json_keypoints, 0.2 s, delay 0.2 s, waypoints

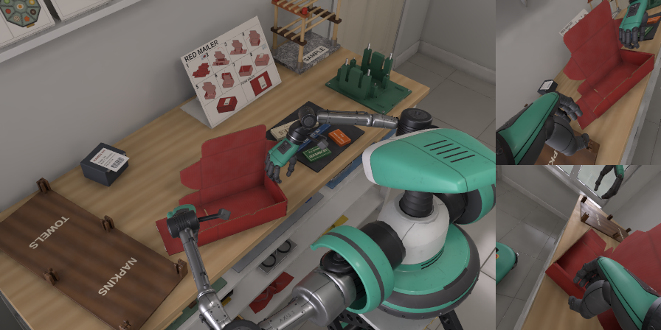R 508 -30 111, 0 -8 -100, 9 99 -8, 26, tips 15 26 124, 21 67 125, 4 68 125, -12 67 122, -28 70 109. L 449 361 193, 1 -8 -100, -91 42 -5, 35, tips 15 -22 124, 21 -72 125, 4 -72 125, -13 -72 122, -27 -74 109. Base. Camera -309 777 1330, 55 -44 -71, -63 -78 0
{"right": {"points": [507.8, -20.9, 230.6, 505.6, -52.9, 112.7, 509.6, -7.0, 109.2], "thumb": [15.1, 26.1, 124.0], "index": [21.3, 67.1, 125.3], "middle": [3.8, 67.7, 125.3], "ring": [-12.2, 67.5, 121.8], "little": [-27.5, 69.9, 109.4]}, "left": {"points": [447.6, 371.6, 312.9, 424.2, 372.9, 192.1, 474.1, 350.0, 194.7], "thumb": [14.9, -21.8, 124.0], "index": [20.9, -71.8, 125.2], "middle": [4.1, -71.8, 125.5], "ring": [-12.7, -72.2, 121.6], "little": [-27.1, -74.1, 109.1]}, "base": [0.0, 0.0, 0.000]}

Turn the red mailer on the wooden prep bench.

{"right": {"points": [501.1, -14.3, 230.9, 497.2, -46.7, 113.1, 503.8, -0.1, 109.5], "thumb": [15.2, 26.2, 124.0], "index": [21.0, 68.1, 125.3], "middle": [3.8, 68.3, 125.3], "ring": [-12.3, 67.3, 121.8], "little": [-27.6, 70.1, 109.3]}, "left": {"points": [448.8, 372.7, 312.5, 424.2, 373.3, 191.9, 474.2, 350.6, 194.1], "thumb": [15.2, -21.1, 124.0], "index": [21.0, -72.0, 125.2], "middle": [4.1, -72.7, 125.4], "ring": [-12.7, -73.0, 121.7], "little": [-27.0, -73.9, 109.1]}, "base": [6.4, -29.7, 0.049]}
